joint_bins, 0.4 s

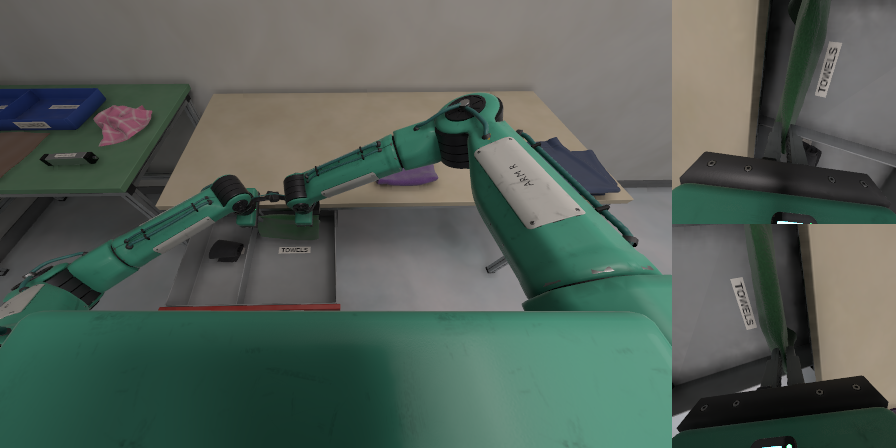R joints 87 0 -119 88 68 -62 9, 553 95 800, 29 0 -96, 96 1 29, 8. L joints 35 48 -53 112 42 -82 -38, 551 261 799, 30 0 -95, -95 -1 -30, 8. Torso joints 650. Base. Head 0 57. Camera 125 2 1427, 54 0 -84, 0 -100 0

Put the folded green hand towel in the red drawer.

125 127 126 125 124 129 129 13 126 127 127 125 125 131 128 12 128 128 128 128 128 128
